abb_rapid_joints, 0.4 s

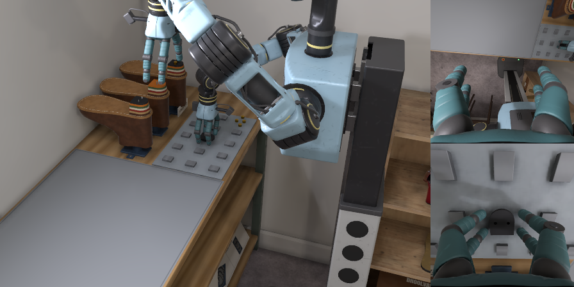R joints 41 64 -67 103 -115 73 131, 419 -317 18, 1 0 -100, 5 100 0, 51, tips 19 -34 131, 19 33 131, -19 34 131, -19 -34 131. L joints 149 33 -116 93 -42 99 -37, 404 138 485, 0 0 -100, 0 -100 0, 112, tips 19 66 131, 19 -66 131, -19 -66 131, -19 66 131. Torso joints 713. Base. Camera -43 1357 1088, 21 -82 -54, -97 -26 2
T_ROB_R: MoveAbsJ [41.0,64.4,-66.5,102.9,-115.0,73.5,130.8], vmax, fine, tool0;
T_ROB_R: g_MoveTo 50.7;
T_ROB_R: Set_thumb [18.6,-33.5,130.7];
T_ROB_R: Set_index [18.6,33.3,130.9];
T_ROB_R: Set_middle [-18.6,34.1,131.4];
T_ROB_R: Set_ring [-18.6,-34.1,131.2];
T_ROB_L: MoveAbsJ [149.3,32.9,-116.1,93.4,-42.2,98.8,-37.4], vmax, fine, tool0;
T_ROB_L: g_MoveTo 111.7;
T_ROB_L: Set_thumb [18.6,66.1,131.0];
T_ROB_L: Set_index [18.6,-66.1,131.0];
T_ROB_L: Set_middle [-18.6,-66.1,131.0];
T_ROB_L: Set_ring [-18.6,66.1,131.0];
Set_torso [713.3];
Set_base [0.0,0.0,0.0];

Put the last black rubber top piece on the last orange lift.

T_ROB_R: MoveAbsJ [41.1,64.5,-66.5,103.1,-114.9,73.6,130.9], vmax, fine, tool0;
T_ROB_R: g_MoveTo 35.8;
T_ROB_R: Set_thumb [18.6,-25.1,130.8];
T_ROB_R: Set_index [18.6,25.5,131.0];
T_ROB_R: Set_middle [-18.6,25.1,131.5];
T_ROB_R: Set_ring [-18.6,-26.2,131.3];
Set_base [0.0,0.2,0.0];
